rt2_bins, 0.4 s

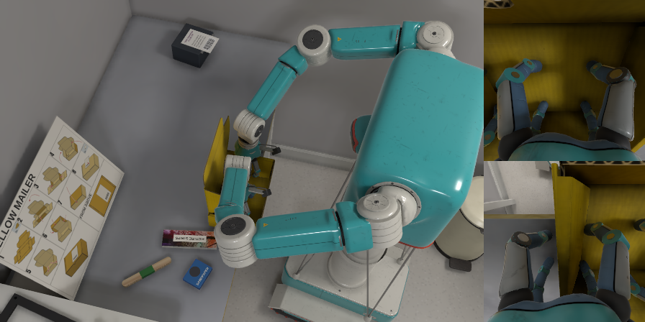R 439 31 822, 0 0 -100, 58 81 0, 64, tips 0 -33 123, 45 0 123, 0 45 123, -34 0 123. L 416 170 815, 0 0 -100, -81 59 0, 87, tips 0 50 123, 50 0 123, 0 -50 123, -50 0 123. Base. Camera 145 850 2283, 18 -48 -86, -92 -38 2

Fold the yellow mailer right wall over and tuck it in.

0 128 128 128 128 128 128 142 128 133 128 128 128 128 128 128 128 133 128 128 128 128 128 128 128 128 78 128 128 128 126 128 128 128 127 127 128 128 128 128 128 128
